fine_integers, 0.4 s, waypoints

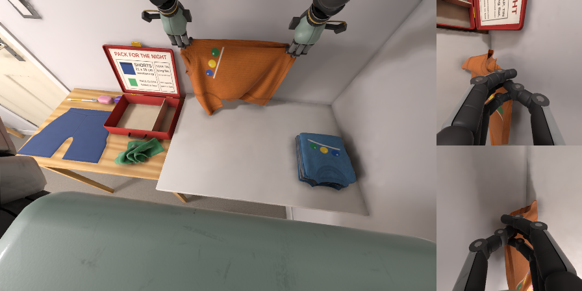R 742 -194 353, 56 0 -83, -83 -1 -56, 0, tips 0 0 141, 23 -4 141, 0 15 148, -23 -2 143. L 739 212 359, 58 -1 -82, 82 1 58, 0, tips 0 0 141, 23 3 142, 0 -15 149, -23 3 142. Base. Camera 123 8 650, 50 6 -86, 12 -99 0
74184,-19409,35262,-18855,18746,-5846,0,0,20,14126,2303,-441,14114,0,1506,14845,-2303,-153,14265,73896,21165,35854,18609,18757,5834,0,0,-14,14131,2303,322,14154,0,-1464,14864,-2303,280,14200,0,0,0

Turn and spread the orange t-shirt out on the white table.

61884,-19464,24699,-19160,19001,-5588,0,0,1372,13306,2303,-460,14100,0,-526,14028,-2303,-370,14125,61672,21074,25346,18830,18990,5451,0,0,-1277,13275,2303,333,14157,0,553,14055,-2303,476,14106,5,-5,4
